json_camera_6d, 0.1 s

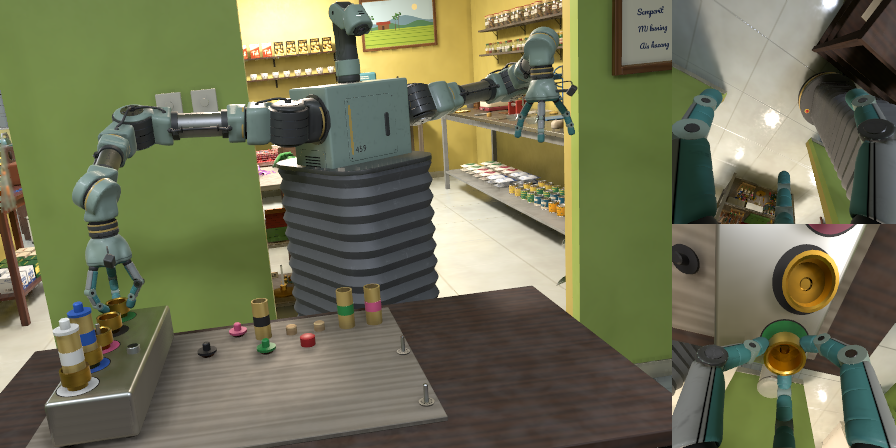R -465 168 1347, 10 97 23, -99 6 16, 40, tips 0 -28 146, 26 14 146, -24 14 146. L 572 -249 1746, 10 97 23, -36 25 -90, 142, tips 0 82 147, 71 -41 147, -71 -41 147. Base. Camera 561, -10 -97 -23
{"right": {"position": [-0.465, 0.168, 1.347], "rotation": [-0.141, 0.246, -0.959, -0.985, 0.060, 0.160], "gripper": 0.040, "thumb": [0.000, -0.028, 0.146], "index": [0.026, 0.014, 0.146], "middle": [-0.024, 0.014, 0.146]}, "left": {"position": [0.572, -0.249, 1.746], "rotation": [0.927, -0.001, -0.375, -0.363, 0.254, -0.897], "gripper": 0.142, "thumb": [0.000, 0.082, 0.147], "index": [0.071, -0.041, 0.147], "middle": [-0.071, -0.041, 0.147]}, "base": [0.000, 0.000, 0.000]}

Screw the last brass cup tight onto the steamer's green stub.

{"right": {"position": [-0.466, 0.167, 1.348], "rotation": [-0.664, 0.239, -0.708, -0.741, -0.088, 0.666], "gripper": 0.026, "thumb": [0.000, -0.014, 0.140], "index": [0.005, 0.003, 0.137], "middle": [-0.006, 0.003, 0.137]}, "left": {"position": [0.572, -0.249, 1.747], "rotation": [0.927, -0.001, -0.376, -0.363, 0.253, -0.897], "gripper": 0.142, "thumb": [0.000, 0.082, 0.147], "index": [0.071, -0.041, 0.147], "middle": [-0.071, -0.041, 0.147]}, "base": [0.000, 0.000, 0.000]}
